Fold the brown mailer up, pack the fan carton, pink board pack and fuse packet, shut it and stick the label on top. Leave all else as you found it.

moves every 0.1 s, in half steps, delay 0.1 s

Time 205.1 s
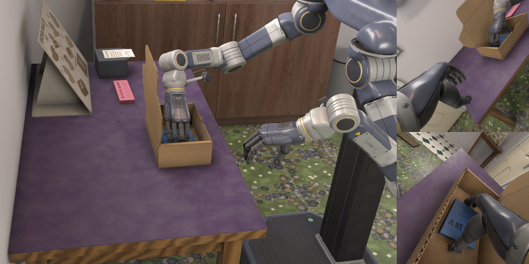C530 R506711603500600500519500402096t517482619i521611622m504613622r487613619l472609599e545676685 L556678528475597506594526478040t515481624i521426625m504425625r487425622l473423609e651685527

R502454502
R502434502
R502428502
R502430500
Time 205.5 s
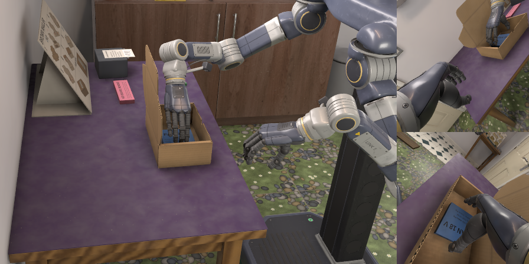C530 R506701603500600500519500402096t515482620i521611622m504613622r487613619l472610599e543673685 L556678528475597506594526478040t515481624i521426625m504425625r487425622l473423609e651685527

R502430500
R502430502e478462495
R502430502e478460495
R495446523500506500500e489476512
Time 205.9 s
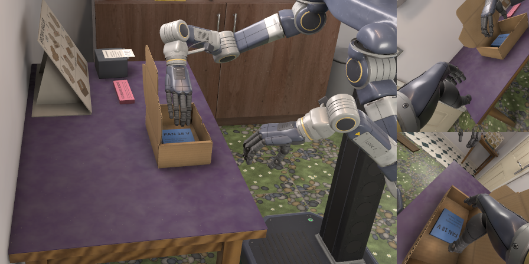C530 R506686603500600500519500402096t515482620i521611622m504613622r487613619l472610599e539667685 L556678528475597506594526478040t515481624i521426625m504425625r487425622l473423609e651685527

R486474563500518500500e507502542
R478494593498526500500e521518566
R478502604498528498500
R478502604500530498500
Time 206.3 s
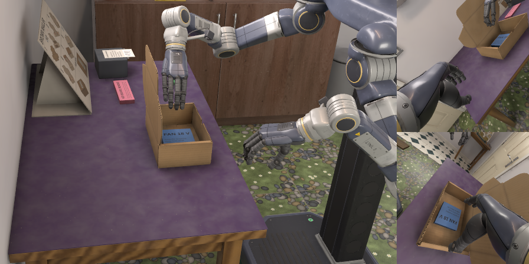C530 R502681617500600499505499400096t515482620i521611622m504613622r487613619l472610599e540666693 L556678528475597506594526478040t515481624i521426625m504425625r487425622l473423609e651685527

R477500599502530500500
R477500597502530500500
R477502597500528500500e532510552
R475500599500528500500
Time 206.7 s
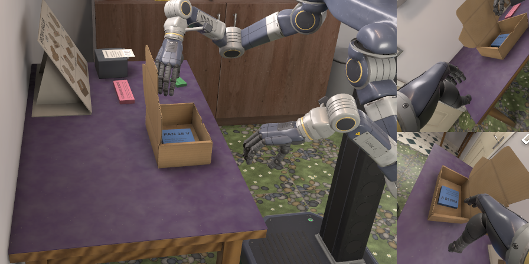C530 R497681638500600500482500402096t515482620i521611622m504613622r487613619l472610599e547670705 L556678528475597506594526478040t515481624i521426625m504425625r487425622l473423609e651685527

R473500596500528500500
R466500589500530500500
R456500579500532500500
R444498570502534500500
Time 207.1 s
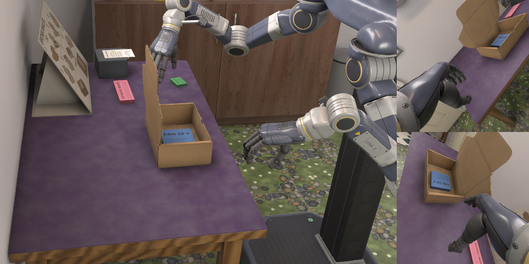C530 R490682659500600499461499408096t515482619i521611622m504613622r487613619l472610599e554672714 L556678528475597506594526478040t515481624i521426625m504425625r487425622l473423609e651685527

R436498562502534500500e491476512
R431500555500534500500
R429500554500534500500
R430498550502534500500
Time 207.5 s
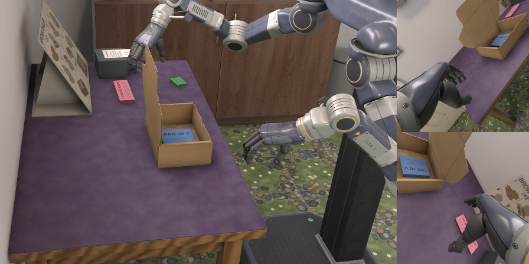C530 R475682672501600499438500421096t515482619i521611622m504613622r487613619l472610599e553668717 L556678528475597506594526478040t515481624i521426625m504425625r487425622l473423609e651685527

R433500547502534502500
R441504538500536502500
R454508525500536502500
R465514511502534502500
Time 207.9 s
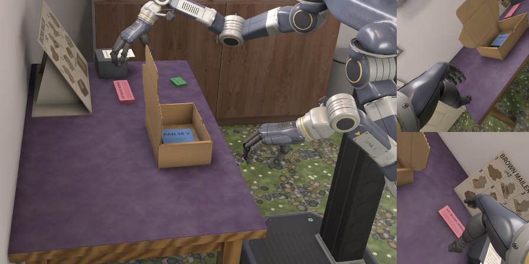C530 R461683681501600499420500440096t515482619i521611622m504613622r487613619l472610599e549663716 L556678528475597506594526478040t515481624i521426625m504425625r487425622l473423609e651685527

R475518501502534502500
R480520496500534500500e500506492
R483520494500534500500e498504491
R489516496502528502500e497504493
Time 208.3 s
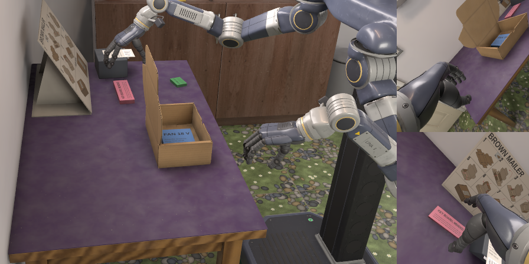C530 R455687682500600499407500463096t515482619i521611622m504613622r487613619l472610599e548664714 L556677528475597506594526478040t515481624i521426625m504425625r487425622l473423609e651685527

R497508497e499504496
R500500500
hold
hold
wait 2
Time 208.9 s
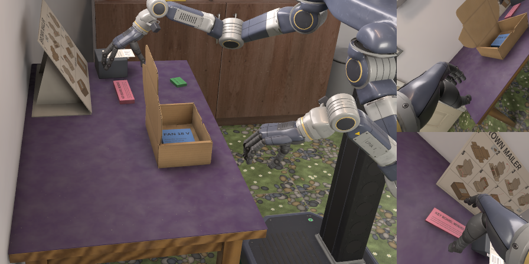C530 R454689681499600500404499471096t515482619i521611622m504613622r487613619l472610599e548664713 L556678528475597506594526478040t515481624i521426625m504425625r487425622l473423609e651685527

R504498499
hold
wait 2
R502516500t500507504i500487504m500492504r500490503l501489506
R500534500t500510505i500483504m500488504r500486503l501487508
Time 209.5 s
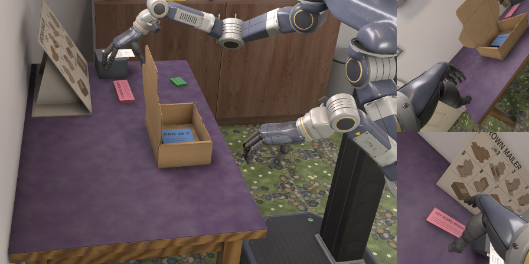C530 R454688681499600500404499471096t515482619i521611622m504613622r487613619l472610599e548664713 L556678528475597506594526478040t515481624i521426625m504425625r487425622l473423609e651685527

R500542500500502498500t500511504i500487502m500488503
R500538500t500511502m500489501r500494500l500497502
R502540498i500505498m500496500r500495500l500499501
R502540500i500502499m500496500l500498501
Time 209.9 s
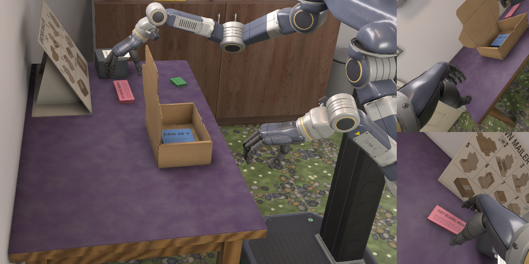C530 R454697681501600500404501472086t516494625i521592627m504598626r487599622l473597606e549668712 L556678528475597506594526478040t515481624i521426625m504425625r487425622l473423609e651685527

R502542500m500500499
R500544500t500507501i500495500m500498500
R502546500t500502500i501500500
R502542500t500509500i500497500m500497500
